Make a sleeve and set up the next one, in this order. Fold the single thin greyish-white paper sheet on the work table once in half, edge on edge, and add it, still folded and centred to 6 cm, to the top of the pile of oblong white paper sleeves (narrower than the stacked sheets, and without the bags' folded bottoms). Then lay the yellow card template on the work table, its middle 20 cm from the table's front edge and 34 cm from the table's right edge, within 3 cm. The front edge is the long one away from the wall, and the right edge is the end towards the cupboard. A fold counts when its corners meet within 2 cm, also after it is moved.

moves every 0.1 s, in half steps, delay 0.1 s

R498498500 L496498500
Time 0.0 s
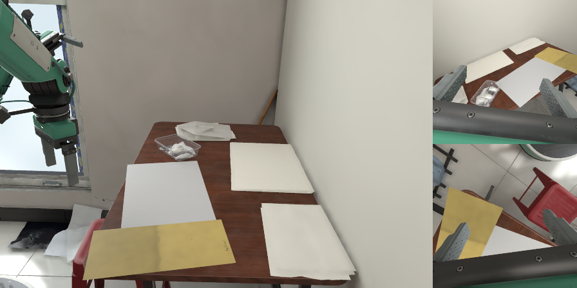C523 R416588418499600499430500571110e415480342 L382540535591521464459539418110e276602551

L496500500
R496500500e510504501 Le493496493
Re516502501 Le487490487
R498500498e520502500 Le480484484
Re520504500 Le478482482
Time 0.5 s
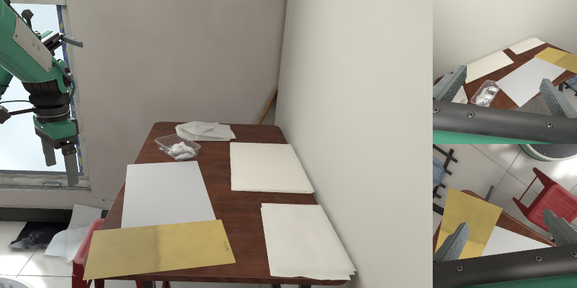C523 R416588418499600499430500571110e416480342 L382540535591521464459539418110e275601550

R498498500e520506498 L498500500e478480482
Re518508498 Le480480484
Re514508497 L498498500e483482486
Re510506497 Le487486491
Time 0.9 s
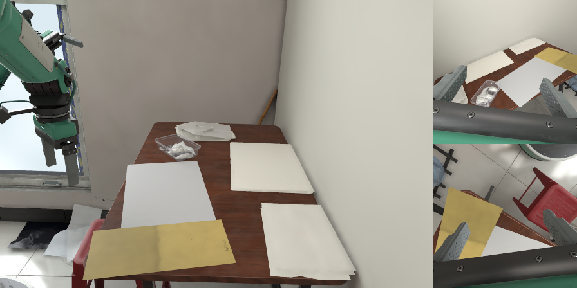C523 R416588418499600499430500571110e420480342 L382540535591521464459539418110e270596546

R498496498
hold
hold
hold
